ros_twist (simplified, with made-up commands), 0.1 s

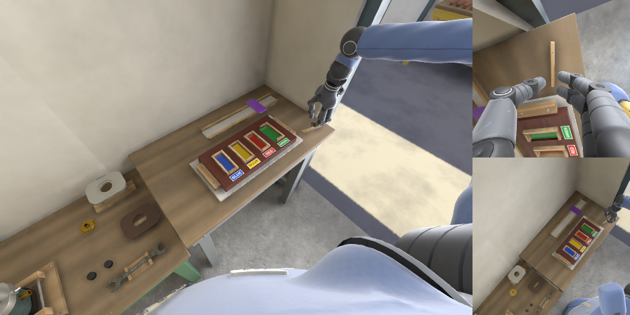R 743 -543 88, 11 2 -99, -99 -10 -12, 20, tips 0 -22 177, 15 21 178, -15 21 178. Base. Head -13 53. Camera 127 -27 744, 58 -13 -80, -23 -97 -1

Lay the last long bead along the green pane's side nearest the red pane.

twist: {linear: {x: 0.000, y: -0.021, z: -0.055}, angular: {x: 0.01, y: 0.01, z: 0.09}}
gripper: {position: 0.021}
thumb: {thumb_x: 0.000, thumb_y: 0.000, thumb_z: 0.000}
index: {index_x: 0.000, index_y: 0.000, index_z: 0.000}
middle: {middle_x: 0.000, middle_y: 0.000, middle_z: 0.000}
cmd_vel: {linear: {x: 0.000, y: 0.000}, angular: {z: 0.00}}
head: {pan: 0.00, tilt: 0.00}
